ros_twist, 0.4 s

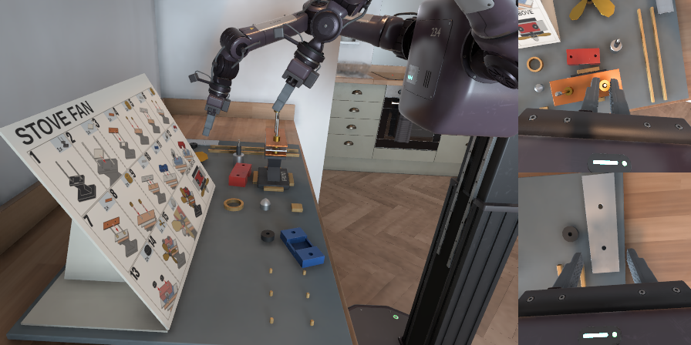R 670 -267 62, 28 0 -96, 2 -100 1, 63. L 455 -34 203, 44 -12 -89, -26 -97 0, 14. Base. Camera 499 789 381, 0 -91 -40, -100 -2 5

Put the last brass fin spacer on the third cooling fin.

right_twist: {linear: {x: 0.003, y: 0.000, z: -0.049}, angular: {x: 0.00, y: 0.00, z: 0.00}}
right_gripper: {position: 0.063}
left_twist: {linear: {x: 0.002, y: -0.002, z: -0.092}, angular: {x: 0.00, y: 0.00, z: 0.00}}
left_gripper: {position: 0.000}
cmd_vel: {linear: {x: 0.000, y: 0.000}, angular: {z: 0.000}}
